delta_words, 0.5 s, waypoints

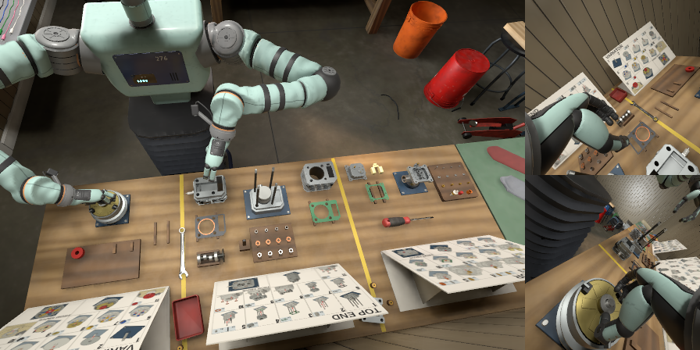R -489 880 324, 0 100 3, 99 0 15, 25, tips 13 13 90, 13 65 91, 5 37 61. L -119 686 355, -26 97 1, 3 0 100, 30, tips 13 -18 105, 18 -61 105, 4 -60 105. Base. Camera 965, 4 89 44, 100 -5 0

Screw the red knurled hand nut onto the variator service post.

R left 1 up 33 open 1t500500500i500500500m500500501 L right 0 tipaway 0 open 1t500500500i500500500m500499500 B500500500
